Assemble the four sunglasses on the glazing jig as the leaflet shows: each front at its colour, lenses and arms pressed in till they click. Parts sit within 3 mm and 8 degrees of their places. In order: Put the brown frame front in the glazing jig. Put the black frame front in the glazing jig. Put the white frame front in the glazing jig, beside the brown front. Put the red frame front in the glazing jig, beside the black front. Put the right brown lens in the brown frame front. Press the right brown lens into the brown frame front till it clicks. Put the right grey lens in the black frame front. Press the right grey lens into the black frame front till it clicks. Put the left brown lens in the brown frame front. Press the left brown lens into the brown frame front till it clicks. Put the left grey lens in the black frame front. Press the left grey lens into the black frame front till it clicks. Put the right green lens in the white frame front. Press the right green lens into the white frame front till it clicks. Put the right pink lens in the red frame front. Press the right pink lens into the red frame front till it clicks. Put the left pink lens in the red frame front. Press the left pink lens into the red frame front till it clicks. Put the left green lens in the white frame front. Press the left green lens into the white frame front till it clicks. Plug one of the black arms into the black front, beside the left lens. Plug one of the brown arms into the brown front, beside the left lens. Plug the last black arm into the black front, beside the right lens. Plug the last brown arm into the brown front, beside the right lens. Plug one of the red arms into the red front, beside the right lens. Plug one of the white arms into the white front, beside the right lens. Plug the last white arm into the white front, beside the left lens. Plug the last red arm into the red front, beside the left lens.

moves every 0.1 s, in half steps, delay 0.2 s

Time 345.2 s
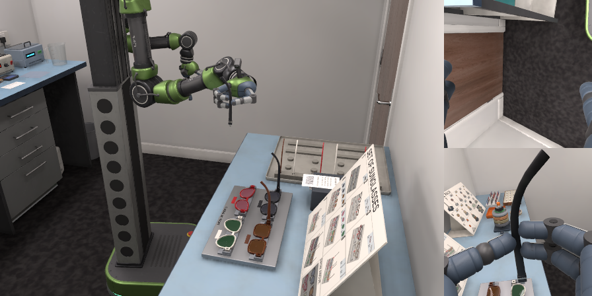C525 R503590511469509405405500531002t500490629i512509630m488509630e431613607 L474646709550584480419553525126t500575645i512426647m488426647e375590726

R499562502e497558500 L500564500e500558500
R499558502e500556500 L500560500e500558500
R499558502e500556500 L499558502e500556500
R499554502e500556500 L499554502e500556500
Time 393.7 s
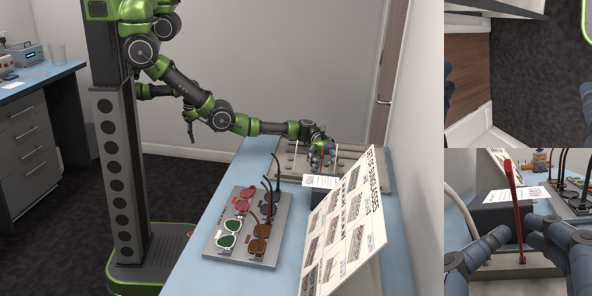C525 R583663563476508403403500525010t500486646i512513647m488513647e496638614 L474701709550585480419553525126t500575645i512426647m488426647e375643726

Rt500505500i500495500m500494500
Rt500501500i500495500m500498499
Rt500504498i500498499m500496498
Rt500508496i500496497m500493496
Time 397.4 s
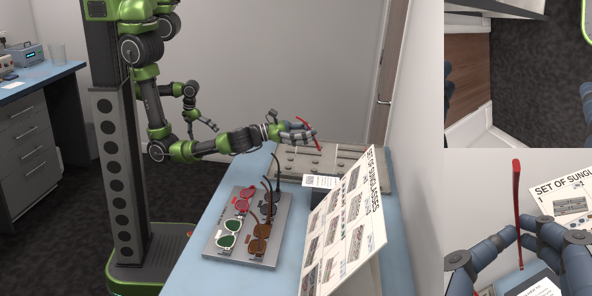C525 R559624534579484441444521420000t500492645i512508646m488508647e438665601 L474701709550584480419553525126t500575645i512426647m488426647e375643726

R340562432496478535500
R341568438498482536500
R339568444499484537500
R346568447500486536500
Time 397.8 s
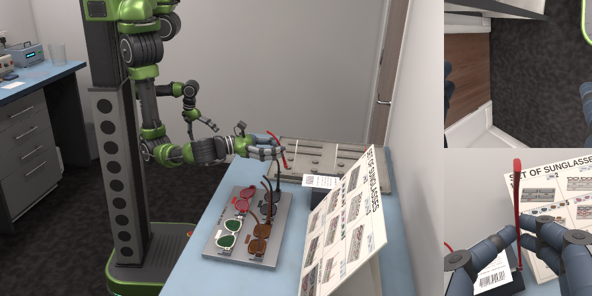C525 R533633523589498454454509412000t500491645i512508646m488507647e432666601 L474701709550584480419553525126t500575645i512426647m488426647e375643726

R377564450503488532500
R417558454502492527500
R469544461
R510528470500498510500
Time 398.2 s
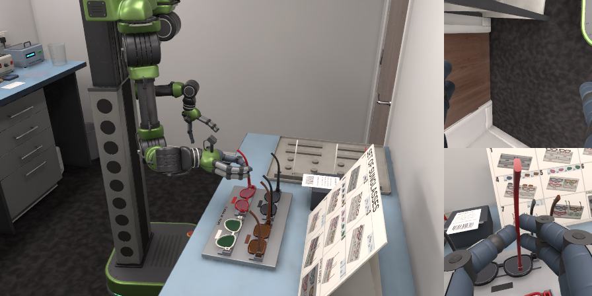C525 R510645515591515461460501408000t500491645i512508646m488507647e431665598 L474701709550584480419553525126t500575645i512426647m488426647e375643726

R523514483
hold
hold
hold
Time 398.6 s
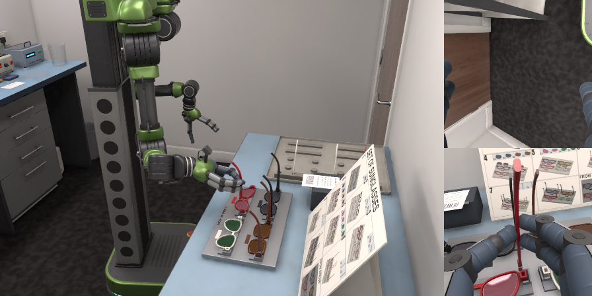C525 R510650510590520462461499408000t500491645i512508646m488507647e432665594 L474701709550584480419553525126t500575645i512426647m488426647e375643726

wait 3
R500500503
hold
hold
R500512503497502500500
R500524503496504499500
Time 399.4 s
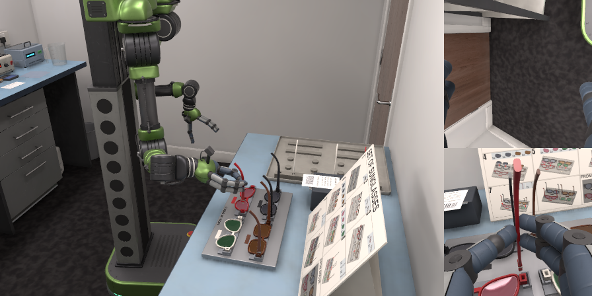C525 R511650510590521462461499408000t500491645i512508646m488507647e432665594 L474701709550584480419553525126t500575645i512426647m488426647e375643726

R500532503496506499500
R502530501496506499500
R502526501
R502522501497502500500
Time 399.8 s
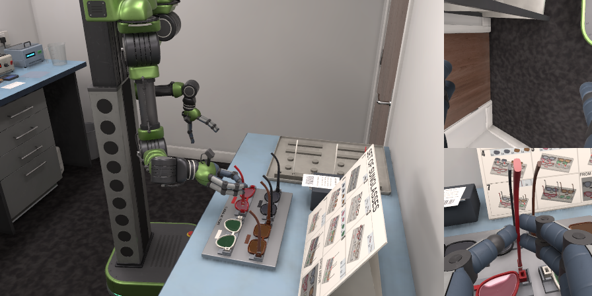C525 R511654510589520460459497409000t500491645i512508646m488507647e432665597 L474701709550584480419553525126t500575645i512426647m488426647e375643726

hold
R499506502
R499502502
hold
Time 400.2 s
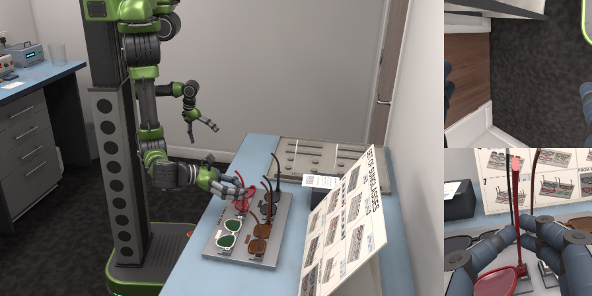C525 R511657510589519458458496409000t500491645i512508646m488507647e431665598 L474701709550584480419553525126t500575645i512426647m488426647e375643726

hold
Rt500511495i500491496m500489495
Rt500519490i500484493m500483491
R499508502t500525485i500479490m500478488
R499514502t500525485i500479489m500477487
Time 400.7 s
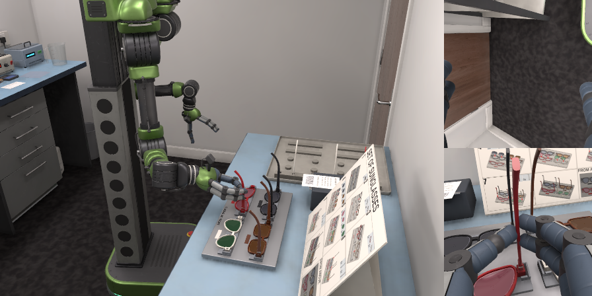C525 R511657510589519458458496409000t500492645i512508646m488507647e431665598 L474701709550584480419553525126t500575645i512426647m488426647e375643726

R500522500
R502526501t500524486
R502532501
R503538500t500525485m500478488
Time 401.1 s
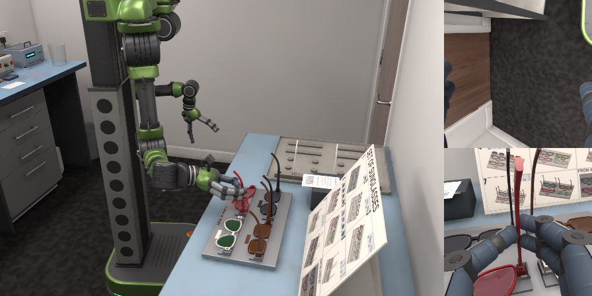C525 R511657510589518458458495409000t500493644i512507646m488507646e431665598 L474701709550584480419554525126t500575645i512426647m488426647e375643726

hold
hold
R501516498
R499504502
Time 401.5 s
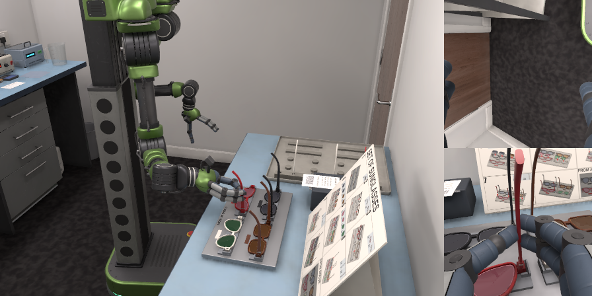C525 R511659510589517458458495409000t500494643i512508647m488508647e431665598 L474701709550584480419554525126t500575645i512426647m488426647e375643726

R499502502
hold
R502504501
hold
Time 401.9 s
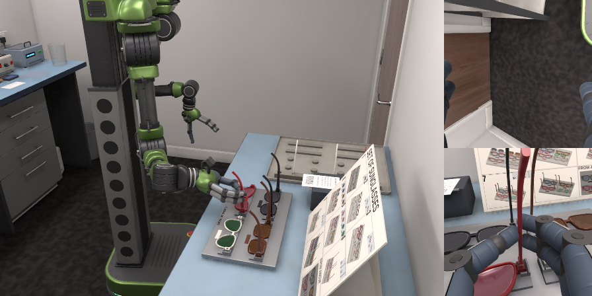C525 R511659510589518458458496409000t500494643i512508647m488508647e431665598 L474701709550584480419553525126t500575645i512426647m488426647e375643726

hold
Rt500512494i500489495m500488495
R500502500t500499500i500499500m500499500
Rt500499500i500501500m500501500
R500500500t500498500i500502500m500502500
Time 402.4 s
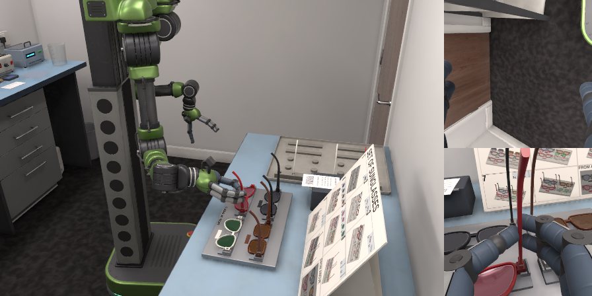C525 R511659510589519458458496409000t500494643i512508647m488508647e431665598 L474701709550584480419553525126t500575645i512426647m488426647e375643726

Rt500497499i500503499m500503499
R498498503t500494500i500506499m500506499
R487496507t500493502m500505500
R475492513t500495502i500503500m500503500
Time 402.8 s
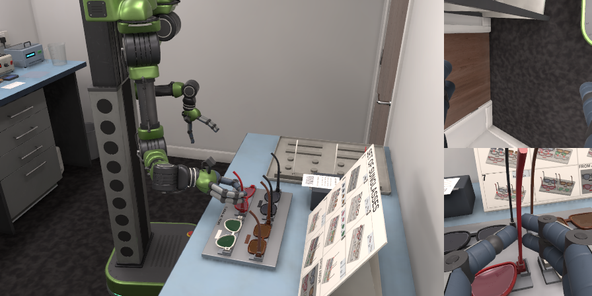C525 R511659510589519458458496409006t500489643i512512646m488512646e431665598 L474701709550585480419553525126t500575645i512426647m488426647e375643726

R461490521
R455488523
R460486530500500497500
R474480538498500496500
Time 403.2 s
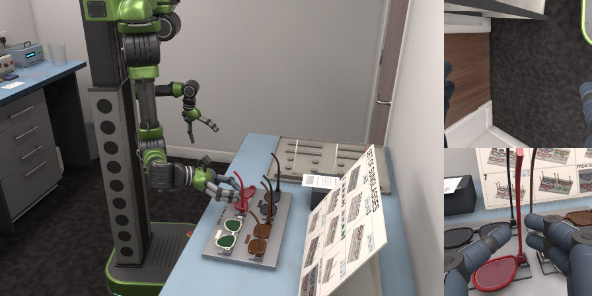C525 R506658512589519458458496409013t500485645i512515646m488515646e430666601 L474701709550584480419553525126t500575645i512426647m488426647e375643726

R507468556496500489500
R542452573495502484500
R577434584493504477500
R597418587489508471500
